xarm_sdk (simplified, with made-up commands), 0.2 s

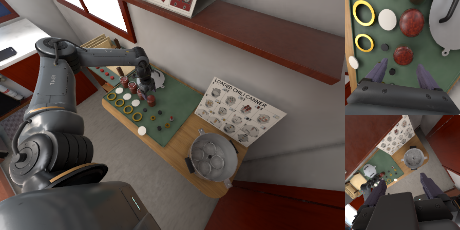R 450 -13 747, 16 11 -98, -31 -94 -16, 94. L 428 520 134, 0 0 -100, 98 19 0, 78. Base. Head 47 63. Camera 203 46 788, 31 33 -89, 73 -68 0
right.set_servo_cartesian([450.0, -12.8, 746.6, -171.0, -6.8, -19.6])
right.set_gripper_position(850)
left.set_servo_cartesian([427.6, 520.0, 134.1, -179.8, 0.2, 101.1])
left.set_gripper_position(705)
base.move(0.0, 0.0, 0.0)
head.move(46.9, 62.9)

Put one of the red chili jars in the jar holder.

right.set_servo_cartesian([449.8, -12.9, 746.4, -171.0, -6.9, -19.5])
left.set_servo_cartesian([428.5, 528.8, 132.9, -179.8, 0.2, 101.4])
base.move(-0.1, -0.2, 0.0)
